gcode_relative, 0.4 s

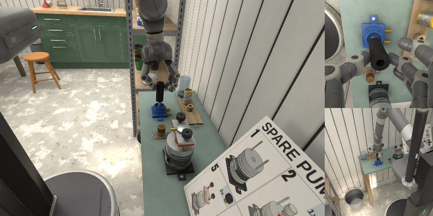R 541 122 148, 14 -1 -99, 99 -8 14, 26, tips 0 -26 176, 30 40 178, 0 24 179, -30 40 178. Base. Camera 394 -486 481, 21 78 -59, 97 -22 6

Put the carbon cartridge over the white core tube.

G91 G1 X-0.5 Y-0.2 Z-31.7 A0.0 B0.0 C0.0 S11.1
